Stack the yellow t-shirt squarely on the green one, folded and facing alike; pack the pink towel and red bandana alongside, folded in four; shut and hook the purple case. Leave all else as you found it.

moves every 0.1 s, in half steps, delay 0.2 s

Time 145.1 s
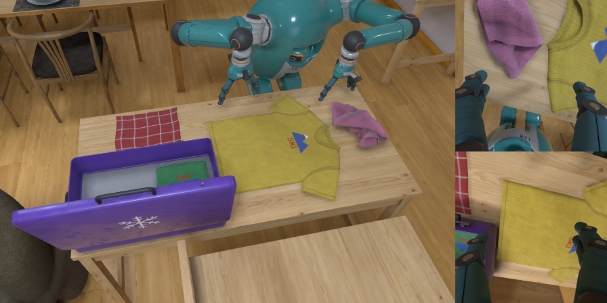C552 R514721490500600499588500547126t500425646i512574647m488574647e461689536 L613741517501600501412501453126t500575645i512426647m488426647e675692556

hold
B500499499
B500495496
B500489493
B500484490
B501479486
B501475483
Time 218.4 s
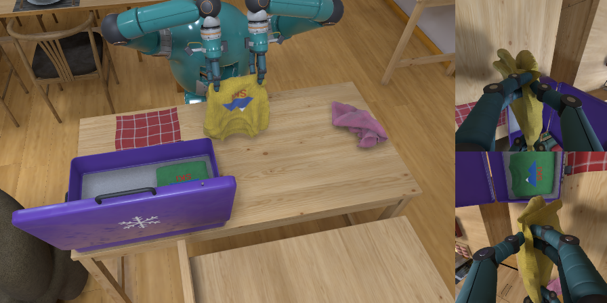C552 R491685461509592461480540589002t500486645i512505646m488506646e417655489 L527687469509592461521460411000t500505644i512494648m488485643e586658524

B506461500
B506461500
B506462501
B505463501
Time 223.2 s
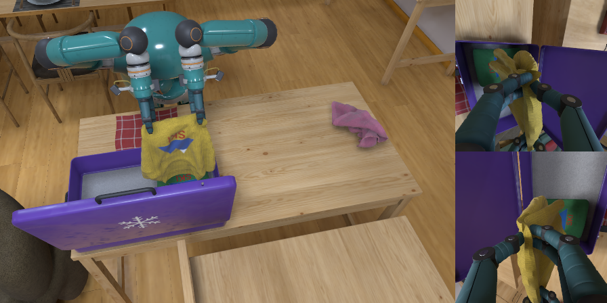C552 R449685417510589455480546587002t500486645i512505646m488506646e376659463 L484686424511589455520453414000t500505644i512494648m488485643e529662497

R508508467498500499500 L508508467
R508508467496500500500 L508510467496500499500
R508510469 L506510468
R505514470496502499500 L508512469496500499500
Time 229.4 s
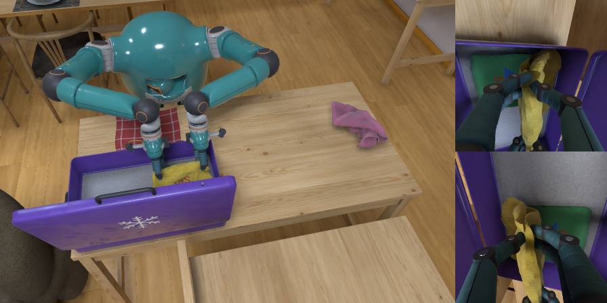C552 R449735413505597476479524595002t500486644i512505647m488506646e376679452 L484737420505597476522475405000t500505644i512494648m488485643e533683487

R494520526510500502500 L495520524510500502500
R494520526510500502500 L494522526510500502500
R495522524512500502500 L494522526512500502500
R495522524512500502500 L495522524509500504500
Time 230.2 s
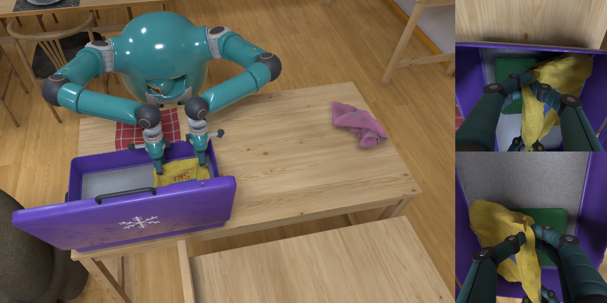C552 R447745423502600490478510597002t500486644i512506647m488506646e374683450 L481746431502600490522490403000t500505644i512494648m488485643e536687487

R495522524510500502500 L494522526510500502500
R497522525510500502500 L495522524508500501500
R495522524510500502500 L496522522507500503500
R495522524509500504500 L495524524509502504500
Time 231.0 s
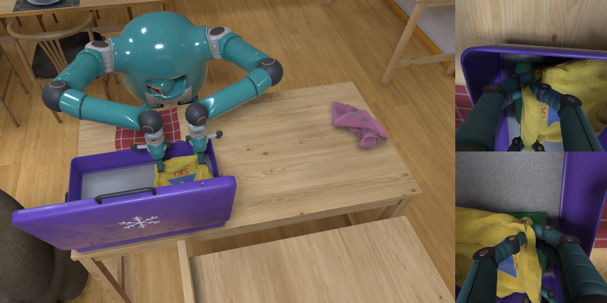C552 R444754434499600503478497597002t500487644i512506647m488506646e373688449 L479756442499600504522504403000t500505644i512494648m488485643e537692486

hold
R499502502502502501500
L500500500
hold
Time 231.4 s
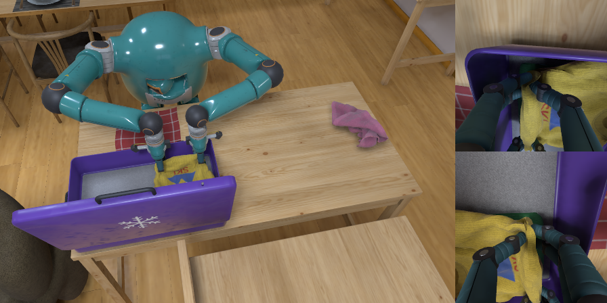C552 R444757437499600507478493597002t500487644i512506647m488506646e372690449 L479758445498600507522507403000t500505644i512493648m488485643e538694486

hold
Rt500527485i500477487m500479488 Lt500474483i500529485m500510496
R501502498t500516492i500490493m500491494 L501502498t500487492i500515492m500505499
R501504498500498500500t500499499i500507498m500508499 L501504498t500508500i500494498m500497502
R501504498t500490502i500516500m500516501 L501504498t500518502i500484499m500493503
R501504498t500488502i500516500m500516501 L501504498t500520502i500483499m500493503
R501504498498500499500t500488502i500513500m500512500 L501504498i500486500
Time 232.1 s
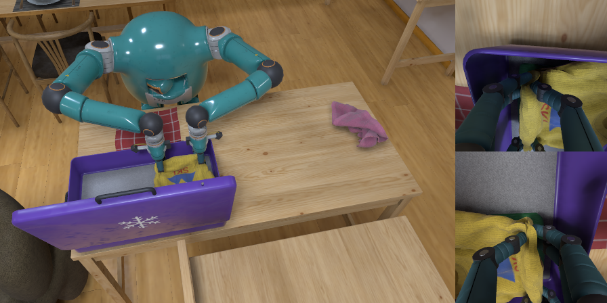C552 R444757436498600507478493597004t500487643i512509646m488509646e373690449 L479759444498600507522507403001t500506644i512493647m488484644e538694486

R501504498t500496501i500505500m500504500 L501504498t500505500i500495500
Ri500501500 L501502498
Rt500502499 Lt500499500m500500499
Rt500508498i500494499m500494499
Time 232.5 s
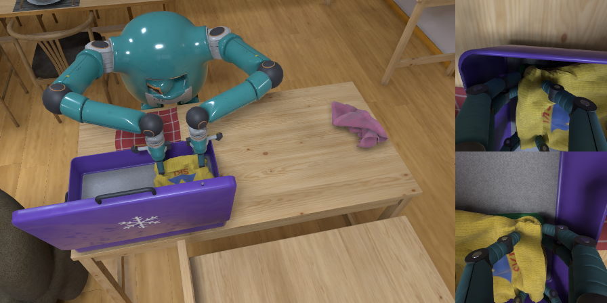C552 R444758436499600506478493597032t500475646i512524646m488524646e373690448 L479759444498600507522507403030t500525645i512477646m488477647e538695486

Rt500513496i500490498m500490498
hold
Rt500505499i500495499m500495499
hold
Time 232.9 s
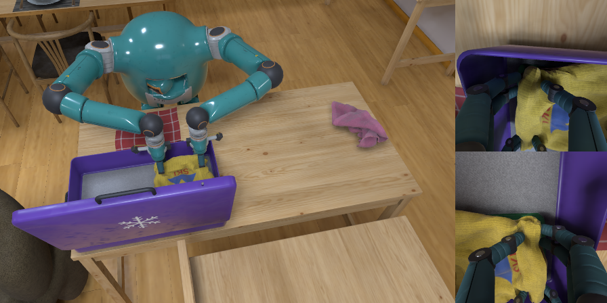C552 R444758436499600506478493597016t500484643i512518645m488517645e373690448 L479760444498600507522507403029t500523645i512477646m488477646e538695486

Rt500498502i500500501m500500501
Ri500501501m500501501
Rt500498501
Rt500499501
Rt500499501
R498494499t500499501i500501501 L500494500
R498486499 L500484500498502499500
R499474502498500499500 L499472502
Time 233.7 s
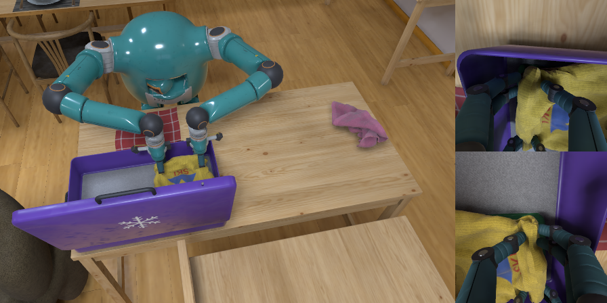C552 R444758436499600506478493597014t500484645i512516646m488515646e373690448 L479759444498600507522507403029t500523645i512477646m488477646e538695486

R499464504e497474507 L499462504496500499500
R496458505496500500500 L502458507494500498500
R493458506492500499500t500494500i500504500m500506501 L505458510493500497500e506470513
R488460508t500493500i500506500m500507501 L508462512494500498500e513472518
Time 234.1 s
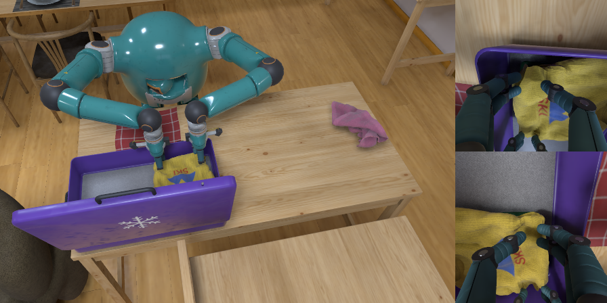C552 R443752436499600505478495597015t500484645i512517647m488515646e372687449 L479753444499600505522505403029t500523645i512477646m488477646e538692487

R485460507494500498500i500505500 L510460512496500500500
R483462506 L514462514
R479464505 L518464515498500499500
R476464506m500501500 L520466514
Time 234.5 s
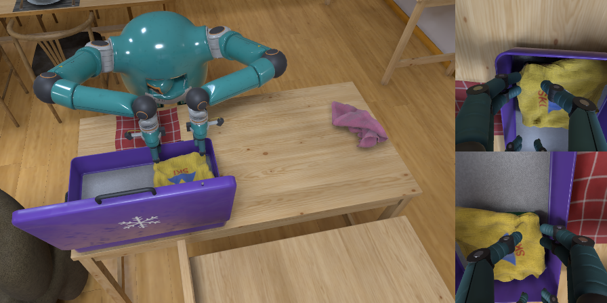C552 R441743438500600500478500597027t500477645i512522647m488521647e368682452 L481744447500600500522500402029t500523645i512477646m488477646e540686490

R474466505 L520466514
R474466505 L521466517
R473466505 L521466517
R473468505 L522468515
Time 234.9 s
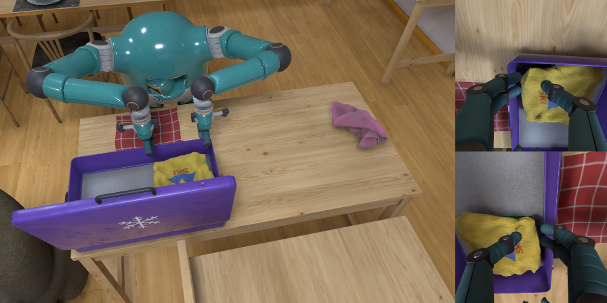C552 R436736439500600500478500598028t500477645i512522647m488522647e363679454 L485737450500600500522500402029t500523645i512477646m488477646e544683494

R473468505 L522468515
R477472504 L520472514
R483478504 L515480510
R490488503 L509488505
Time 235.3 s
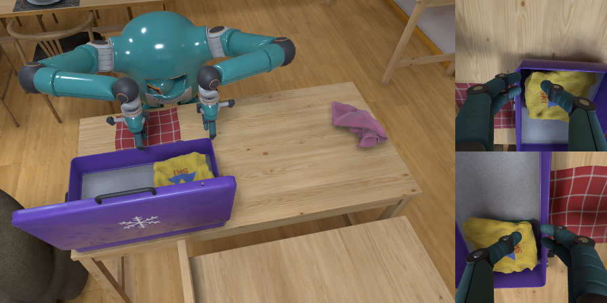C552 R430729440500600500478500598028t500477645i512522647m488522647e358676456 L490730453500600499522499402029t500523645i512477646m488477646e547680498

hold
hold
hold
hold
B500502500
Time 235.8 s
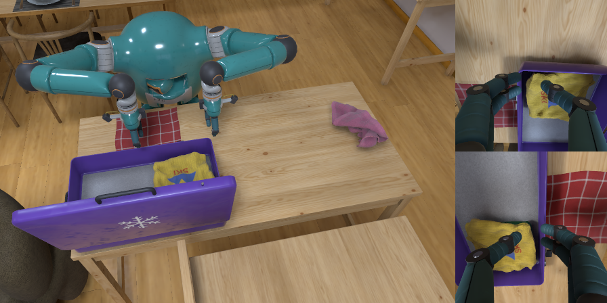C552 R428726440500600500478500597028t500477645i512522647m488522647e356675458 L491728454500600500522500402029t500523645i512477646m488477646e549679500

B499504500
B499506500
R500500500 B499509500
B499511500
B498513500
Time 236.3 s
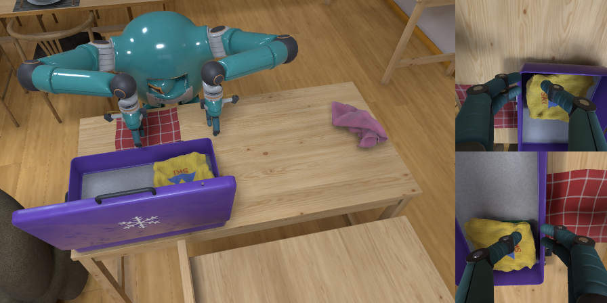C552 R429726441500600500478500597028t500477645i512522647m488522647e357675458 L493728455500600500522500402029t500523645i512477646m488477646e550679501

B498515500
B497518500
L502500501 B497520500
B497522500
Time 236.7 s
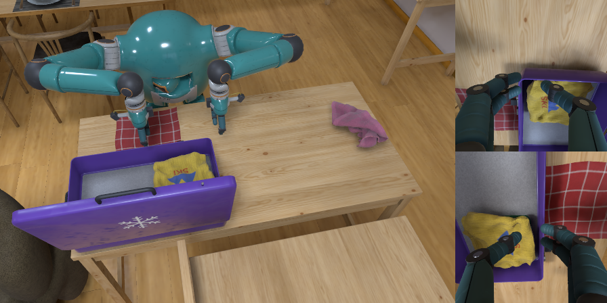C552 R434727443500600500478500597028t500477645i512522647m488522647e362675460 L498728457500600500522500402029t500523645i512477646m488477646e555679503

B497524500
B497526501
B496528501
B496529500
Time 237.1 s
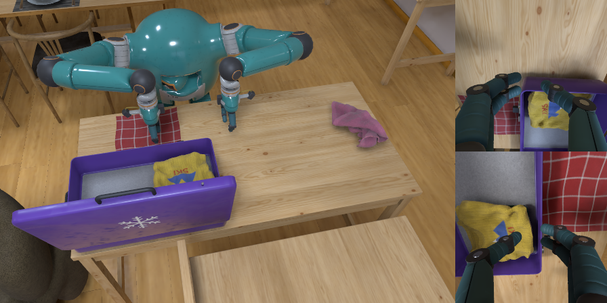C552 R443727446500600500478500597028t500477645i512522647m488522647e371675463 L507728460500600500522500402029t500523645i512477646m488477646e564679506

B496531500
B495533500
B495534500
B495535500
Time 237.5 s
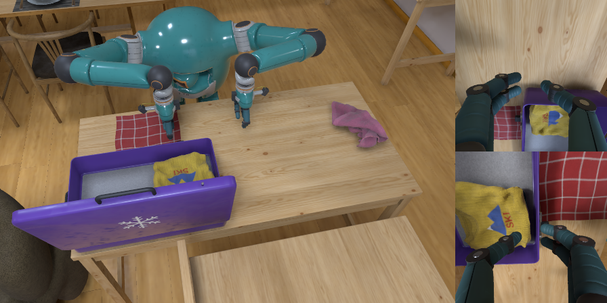C552 R455726450500600500478500597028t500477645i512522647m488522647e383675468 L519728465500600500522500402029t500523645i512477646m488477646e576679511

B495536500
B495537500
B495538500
B495539501
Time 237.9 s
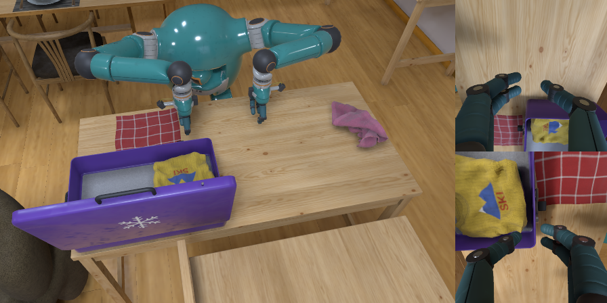C552 R469727456500600500478500597028t500477645i512522647m488522647e397675473 L533728470500600500522500402029t500523645i512477646m488477646e590679516

B494540501
B494540500
B494541500
B495541500
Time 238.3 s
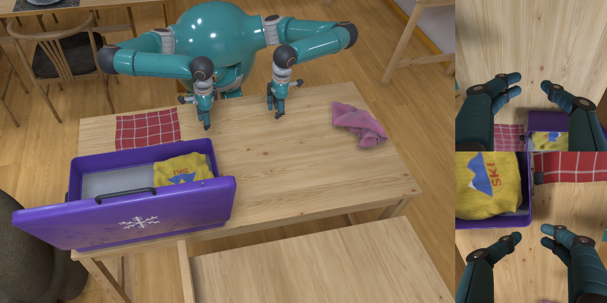C552 R485727462500600500477500597028t500477645i512522647m488522647e413675479 L549728476500600500522500402029t500523645i512477646m488477646e606679523

B495541500
B495541500
B494540501
B494540501
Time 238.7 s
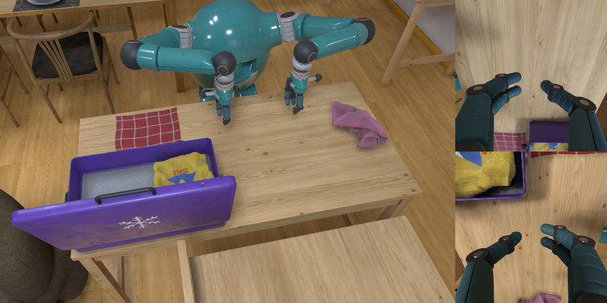C552 R502727468500600500477500597028t500477645i512522647m488522647e430675486 L566728483500600500522500402029t500523645i512477646m488477646e623679529

B494540500
B495539500
B495538500
B495538500
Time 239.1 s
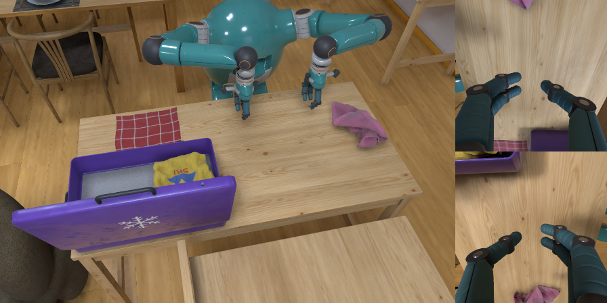C552 R518726475500600500477500597028t500477645i512522647m488522647e446675492 L582728489500600500522500402029t500523645i512477646m488477646e639679535

B495537500
B495535500
B495534500
B495532500
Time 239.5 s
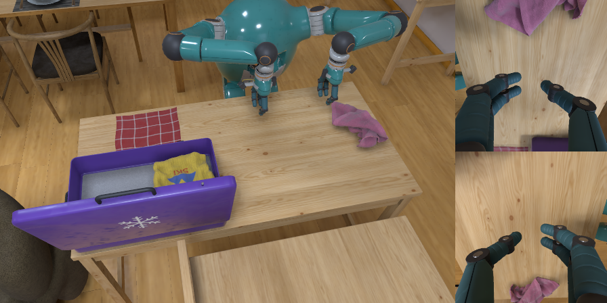C552 R534726481500600500477500597028t500477645i512522647m488522647e462675498 L597728495500600500522500402029t500523645i512477646m488477646e655679541

B496531501
B496530501
B496528500
R500500500 B496526500
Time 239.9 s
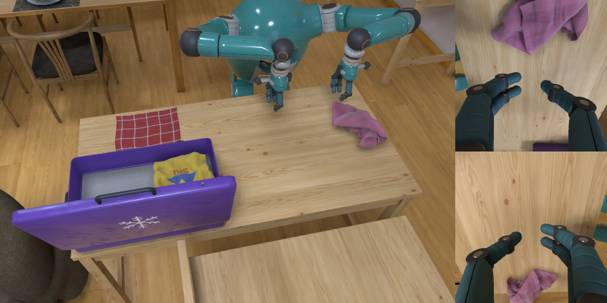C552 R547726486500600500477500597028t500477645i512522647m488522647e475675503 L611728500500600500522500402029t500523645i512477646m488477646e668680547

B497524500
B497522500
B497520500
B498518500
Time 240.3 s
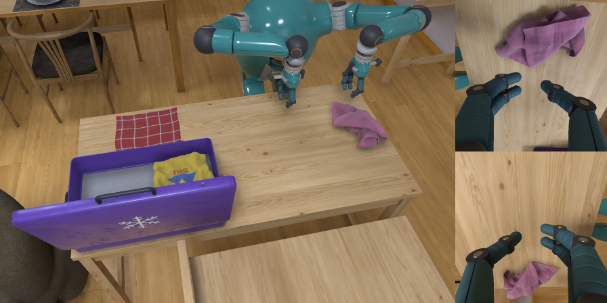C552 R558726490500600500477500597028t500477645i512522647m488522647e486675507 L622728505500600500522500403029t500523645i512477646m488477646e679680551

B498516500
B498513500
B498511500
B499509500
